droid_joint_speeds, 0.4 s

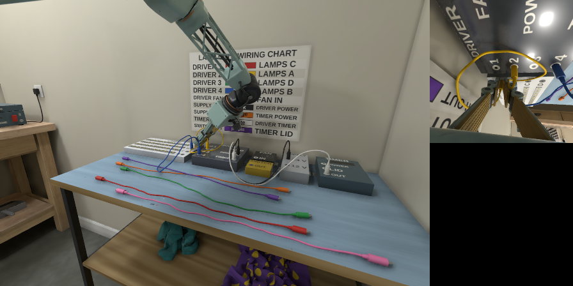R joints 28 66 63 46 71 -126, 974 -247 896, 18 67 -72, -97 26 1, 12. Torso joints 145. Camera 185 -648 1155, 89 36 -29, 38 -92 0

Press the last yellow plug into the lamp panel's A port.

[0.00, -0.01, 0.02, 0.00, -0.01, -0.01, 0.87, 0.000]
